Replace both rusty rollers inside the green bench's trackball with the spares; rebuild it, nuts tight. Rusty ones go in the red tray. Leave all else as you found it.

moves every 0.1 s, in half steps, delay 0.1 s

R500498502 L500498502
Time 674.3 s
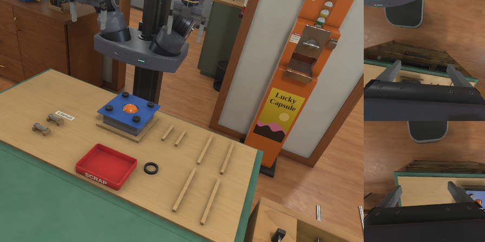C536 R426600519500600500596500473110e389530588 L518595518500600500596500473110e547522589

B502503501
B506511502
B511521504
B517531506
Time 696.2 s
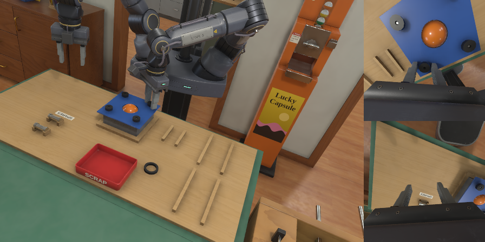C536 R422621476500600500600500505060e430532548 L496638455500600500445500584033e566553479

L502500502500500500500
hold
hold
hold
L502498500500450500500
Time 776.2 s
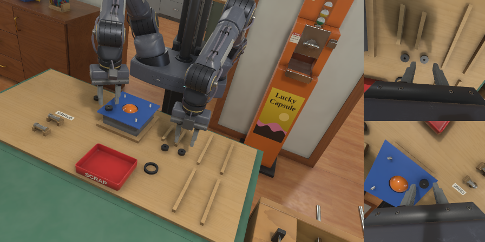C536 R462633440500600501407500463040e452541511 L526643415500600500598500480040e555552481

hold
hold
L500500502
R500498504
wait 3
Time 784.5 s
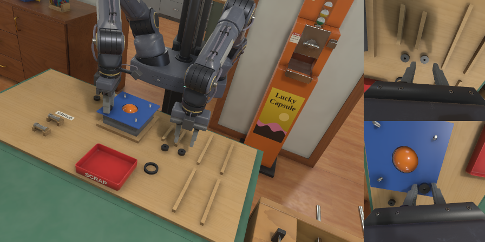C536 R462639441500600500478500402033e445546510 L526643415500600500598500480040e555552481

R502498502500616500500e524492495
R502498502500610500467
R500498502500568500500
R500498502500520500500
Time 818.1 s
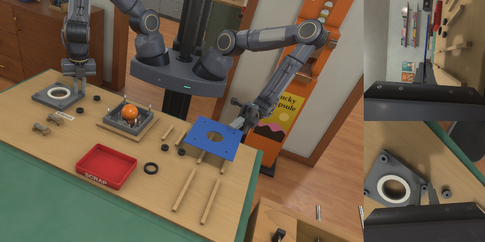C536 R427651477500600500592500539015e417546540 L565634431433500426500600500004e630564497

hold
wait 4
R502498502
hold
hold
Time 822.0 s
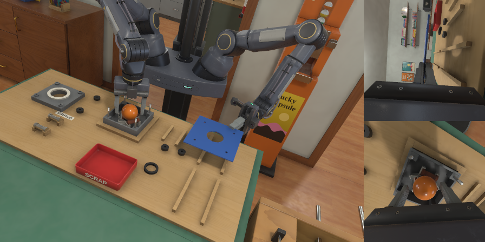C536 R478645448500600500599500516075e439553507 L565634431433500426500600500004e630564497

hold
hold
R500498502498500500460
R500498502498500500460
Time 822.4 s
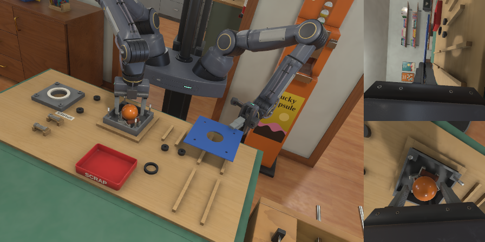C536 R479646448500600500599500516075e439553507 L565634431433500426500600500004e630564497

R498498502500500500460
R498498502
R498498504500500498460
R498498504500500500490
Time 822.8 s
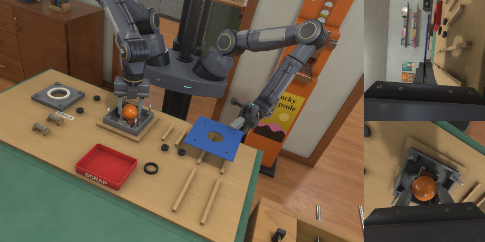C536 R479645448500600500599500516056e439553507 L565634431433500426500600500004e630564497

R498498502500500500490
R498500502500500500490
hold
hold
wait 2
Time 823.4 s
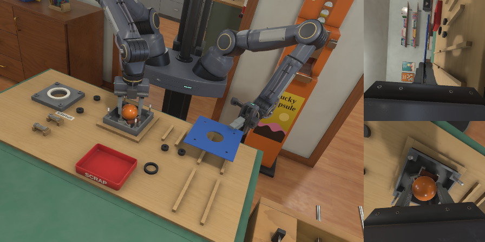C536 R479645448500600500599500516056e438553507 L565634431433500426500600500004e630564497

R498484502
R498466502
R502444502
R500430502
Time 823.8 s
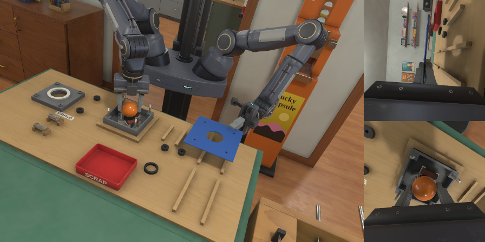C536 R478641448500600500599500516056e439551508 L565634431433500426500600500004e630564497

R500438502
R500458502e498494508
R500478502e496500502
hold
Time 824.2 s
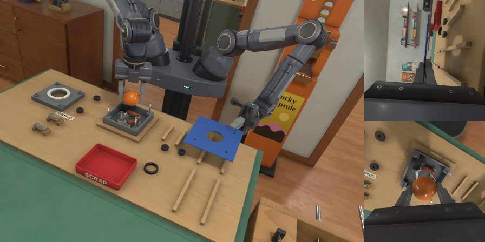C536 R478630448500600500599500516056e439547512 L565634431433500426500600500004e630564497

hold
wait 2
R507496484496500500500
R518494463492500500500
R531496435488500497500
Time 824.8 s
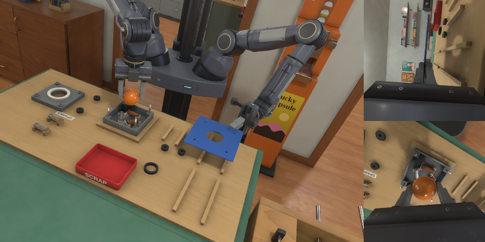C536 R479629446500600499599500516056e439548511 L565634431433500426500600500004e630564497

R540498412484500497500
R545498402480500497500
R545496400478500497500
R545498400480500497500
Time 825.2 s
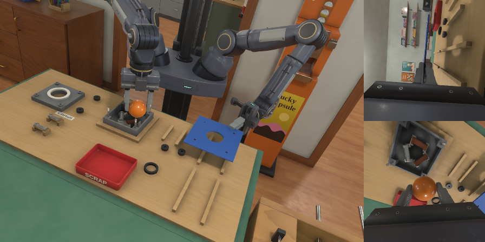C536 R487629429502599488599500516056e447553502 L565634431433500426500600500004e630564497

R545504400480500497500
R543518402480500497500e556564453
R540532412480500497500
R534554428484500497500
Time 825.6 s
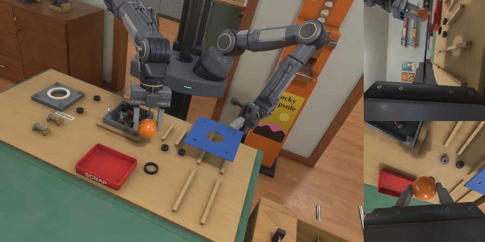C536 R497631407504597475599500516056e459564491 L565634431433500426500600500004e630564497

R525568445488500497500
R511566471492500500500
R502550490
R498528502
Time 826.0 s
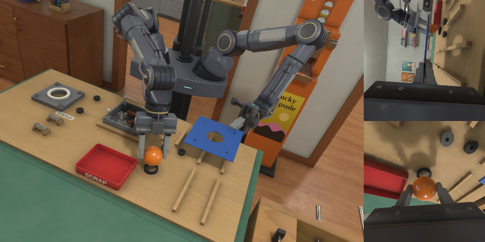C536 R503644394505594467599500516056e468577485 L565634431433500426500600500004e630564497

R498514504500500500519
R498504502
R498500502
hold
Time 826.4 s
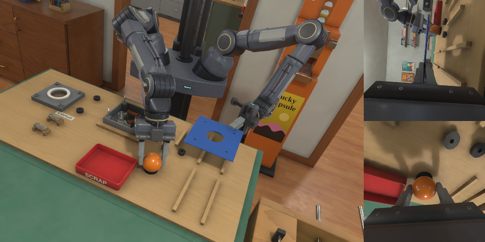C536 R503649394505594466599500516056e469579484 L565634431433500426500600500004e630564497

hold
hold
hold
hold
R500480504
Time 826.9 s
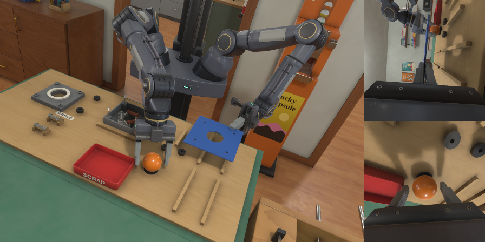C536 R503649394505594466599500516075e468580484 L565634431433500426500600500004e630564497

R500458504
R498438504
R496432504500498500497
R493448514500494500497
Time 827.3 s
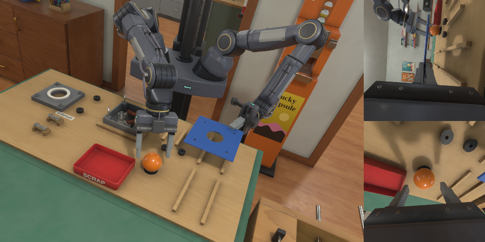C536 R503639394505594466599500516075e469576485 L565634431433500426500600500004e630564497

R491476530504488504500
R477490557507476510492e455470516
R468496584511462515483
R459500606515452515500
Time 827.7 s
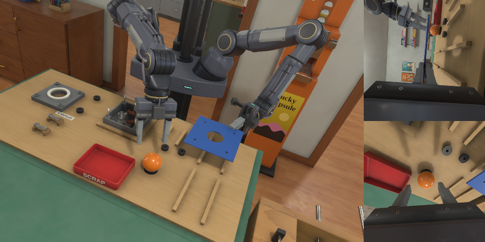C536 R500634403504596471595505530058e463569489 L565634431433500426500600500004e630564497

R458502616517446515490
R456502616517446515500
R456502616517446513491
R458506614520446509500e442478543
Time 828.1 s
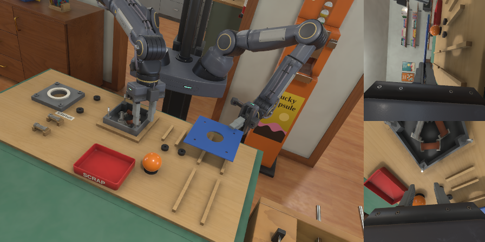C536 R491635427502599484575509566038e448558498 L565634431433500426500600500004e630564497

R461512608520448507493e446488539
R463522596516454507500e454492534
R470530583514460505500
R481532553510474502500
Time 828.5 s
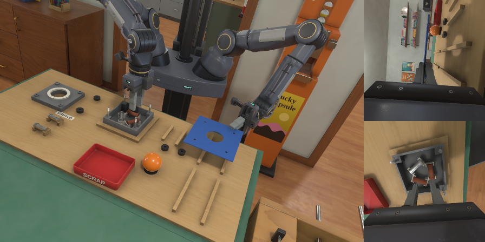C536 R483638449500600496545503589029e436553508 L565634431433500426500600500004e630564497

R491530524506490500500
R498520510
hold
hold
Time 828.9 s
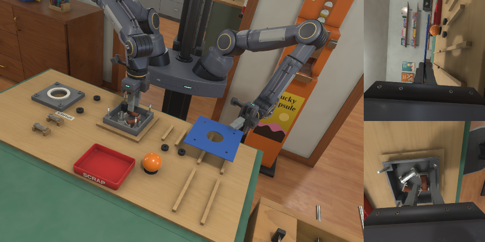C536 R481644454500600500538500593029e433555509 L565634431433500426500600500004e630564497

hold
R498512500
R498524500
R498528502
R500528502
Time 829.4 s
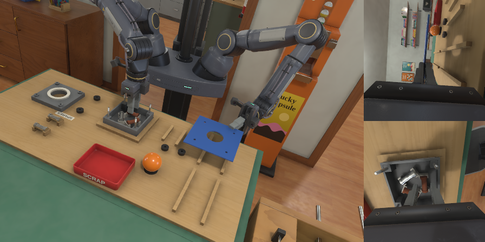C536 R481646454500600500538500593029e433556508 L565634431433500426500600500004e630564497

R500522502
R498510502
hold
R500500502
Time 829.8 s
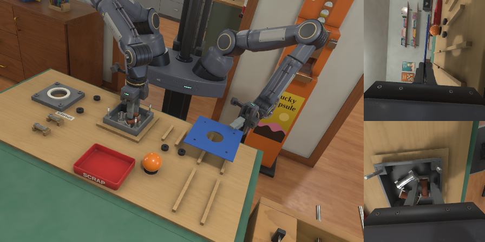C536 R481651454500600500538500593029e434558506 L565634431433500426500600500004e630564497

R500498502498500500471
hold
hold
hold
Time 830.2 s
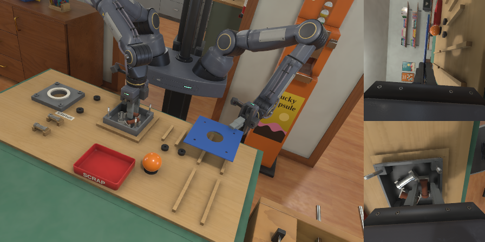C536 R481651454500600499538501593025e433558507 L565634431433500426500600500004e630564497

hold
hold
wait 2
R500480502
R500460502
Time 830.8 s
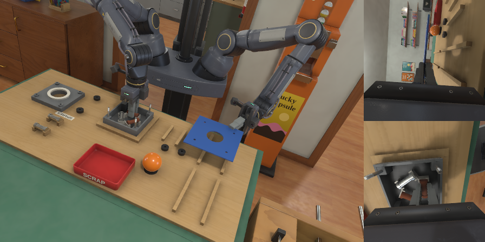C536 R481651454500600499538501593013e433558507 L565634431433500426500600500004e630564497

R498452500
R496456492
R488474465496500502500e502508492
R481492437490500505500
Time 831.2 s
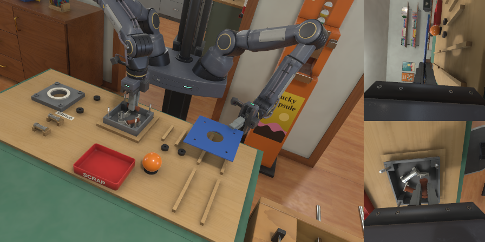C536 R481642453500600499538501593013e434554509 L565634431433500426500600500004e630564497

R473500409484500507500
R468498388480500507500
R464496380480500507500
R464496380480500509500e528546457
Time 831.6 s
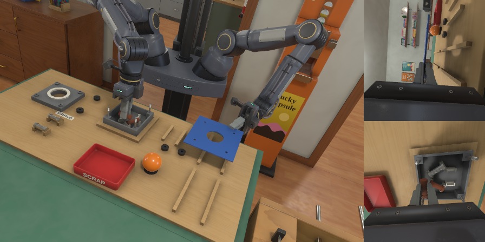C536 R475641434496599489537512592013e437559503 L565634431433500426500600500004e630564497

R466498382478500509500
R466500384478500507500
R468500388480500507500
R471504400482500507500
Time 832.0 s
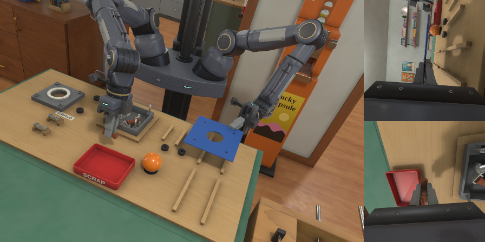C536 R468641407490596475536527589013e444569494 L565634431433500426500600500004e630564497

R478508429486500507500
R486508457490500503500
R493504484
hold
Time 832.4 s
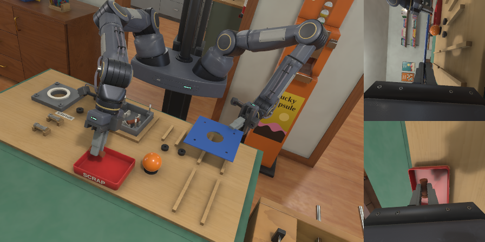C536 R463643391486593466535537586013e453579487 L565634431433500426500600500004e630564497

hold
hold
R500514502
R500528502
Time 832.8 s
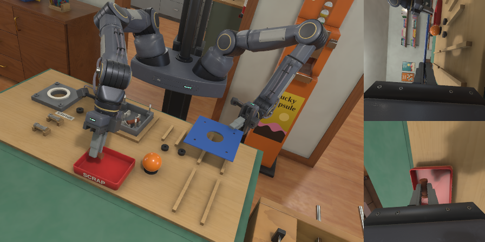C536 R463644390486593465535538586013e453580487 L565634431433500426500600500004e630564497

R498534502500500502500
R498532504
R500522504
R500512504500500498511
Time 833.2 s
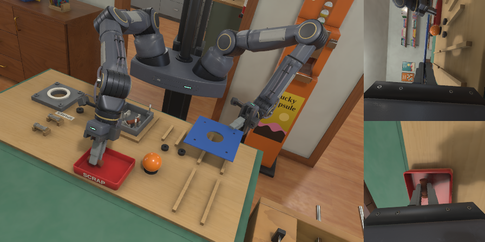C536 R463651390485593465535538586013e453583486 L565634431433500426500600500004e630564497

hold
R500500502
hold
hold
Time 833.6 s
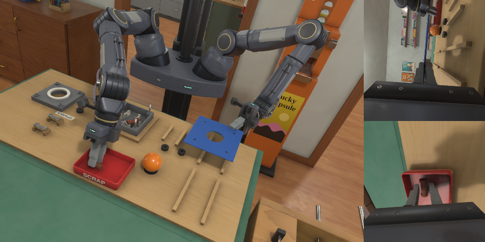C536 R463652390486593465535537586024e453584486 L565634431433500426500600500004e630564497

hold
hold
R500478504
R498458504
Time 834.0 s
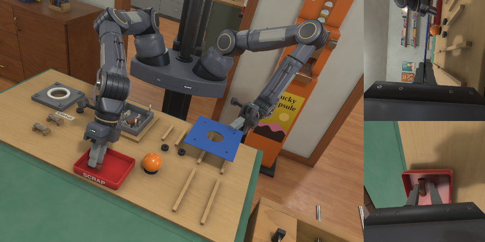C536 R463652390486593465535537586024e453584486 L565634431433500426500600500004e630564497

R498450504e500488504
R494450508
R477470525506500498500
R458488544510500497503
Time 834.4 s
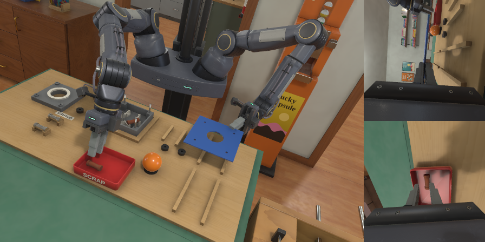C536 R462642391486593466535537586024e452579487 L565634431433500426500600500004e630564497

R435500565514500495500
R418500580518500493504
R412500588520500491500
R414502588520500491500e428490546
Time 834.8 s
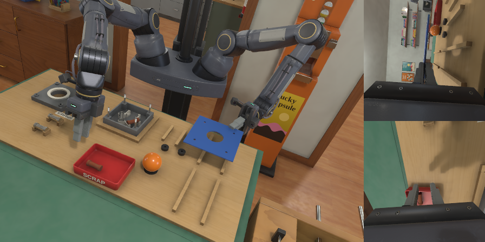C536 R447642406490597477536525590028e439573494 L565634431433500426500600500004e630564497

R414502588520500491500
R416504586520500491500
R420508582520500491500
R432512571516500493503
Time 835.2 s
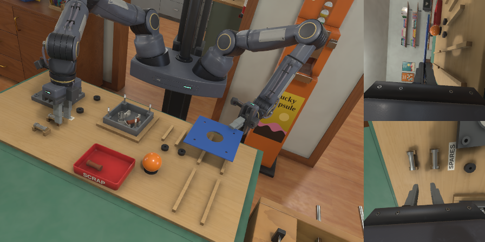C536 R428643424497600492537509592028e425570505 L565634431433500426500600500004e630564497

R451516552512500497500
R475518529508500498500
R491512512
R496504504
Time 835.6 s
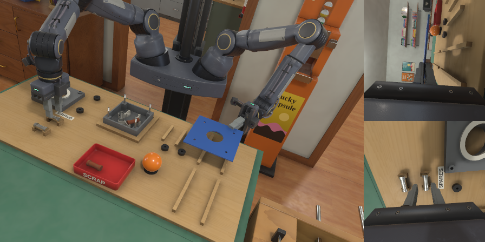C536 R420646433500600500537500593031e419571511 L565634431433500426500600500004e630564497

hold
hold
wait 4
R502498502
hold
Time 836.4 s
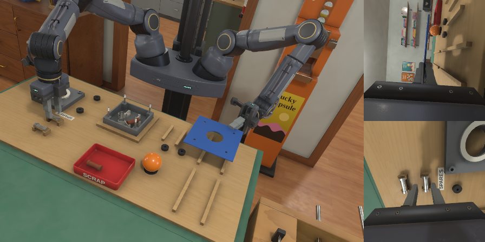C536 R419647433500600500538500593031e419571511 L565634431433500426500600500004e630564497

R502498502
hold
hold
R500508506
R500518508
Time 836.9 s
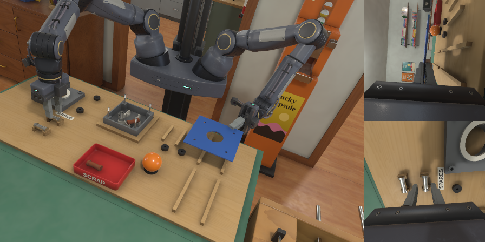C536 R420647433500600500538500593031e419571511 L565634431433500426500600500004e630564497

R498522508
R500522504
R500516502
R500508502
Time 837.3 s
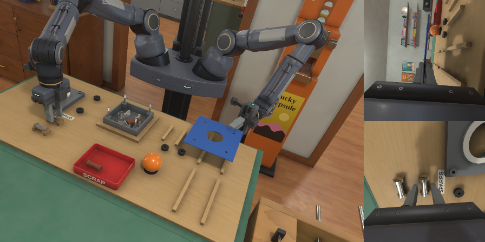C536 R420652434500600500538500593031e418573511 L565634431433500426500600500004e630564497

R500502502
hold
R500500502500498500470
hold
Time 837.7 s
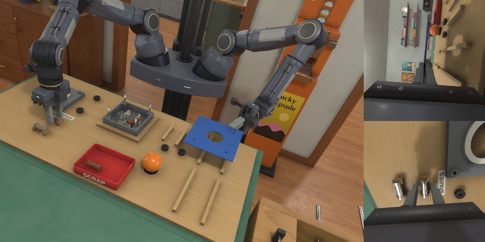C536 R419653434500600500537500593031e418573510 L565634431433500426500600500004e630564497

hold
hold
hold
hold
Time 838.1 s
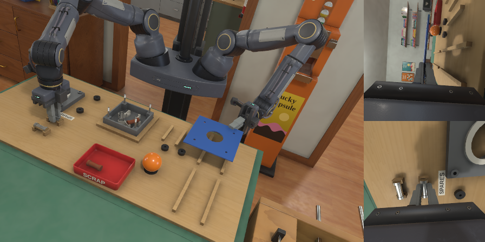C536 R419653434500600500537500593013e418573510 L565634431433500426500600500004e630564497

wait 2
R502478502e498500502
R506454504
R524434509498500498500
R545424516498500496500
